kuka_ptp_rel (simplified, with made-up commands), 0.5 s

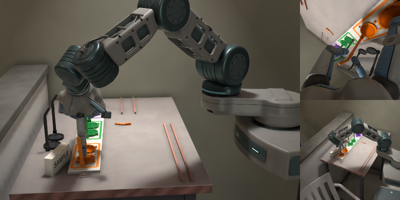R joints 20 -44 46 83 74 51 -30, 602 -136 110, -9 -70 -71, 99 -12 0, 18, tips 0 -18 157, 124 0 138, 0 19 157, -123 0 139. Torso joints 546. Base. Camera 658 936 494, -22 -93 -31, -97 23 0

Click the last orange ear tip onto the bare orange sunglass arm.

PTP_REL {A1 10.46, A2 -18.81, A3 -15.98, A4 20.34, A5 -13.33, A6 -9.26, A7 1.96}
SET_ring({ring_x -0.8, ring_y 0.0, ring_z -0.9})
